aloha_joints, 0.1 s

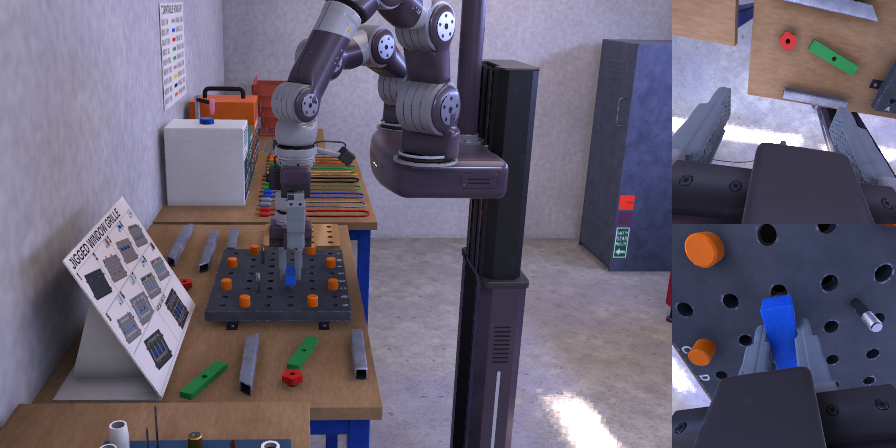R joints -42 52 34 83 -1 11 -47, 339 58 80, 0 -1 -100, 100 0 0, 23. L joints 43 8 42 93 0 37 -43, 322 434 301, 0 0 -100, 0 -100 0, 94. Torso joints 884. Base. Camera 309 1671 692, -4 -96 -29, -100 4 2
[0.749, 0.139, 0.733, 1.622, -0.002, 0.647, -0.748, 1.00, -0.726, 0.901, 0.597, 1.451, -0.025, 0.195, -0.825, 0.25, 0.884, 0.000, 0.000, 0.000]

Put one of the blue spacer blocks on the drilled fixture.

[0.749, 0.139, 0.733, 1.622, -0.001, 0.647, -0.749, 1.00, -0.732, 0.914, 0.593, 1.439, -0.009, 0.196, -0.834, 0.00, 0.884, 0.000, 0.000, 0.000]
